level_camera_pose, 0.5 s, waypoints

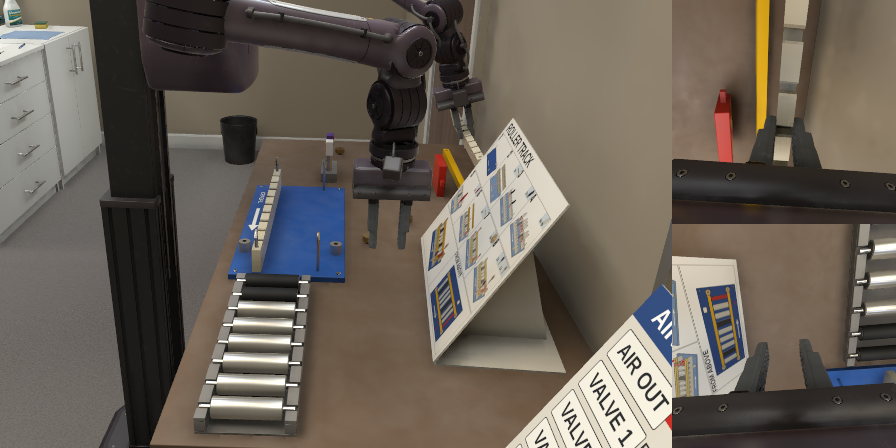R 90 429 888, 0 100 0, -100 0 1, 32. L 329 450 1541, 29 96 -1, 96 -29 -2, 16. Base. Camera 573, 1 42 91, 100 -3 0
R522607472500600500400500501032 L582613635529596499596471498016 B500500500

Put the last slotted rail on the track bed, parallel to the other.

L581612635530595499595470498000 B370514499
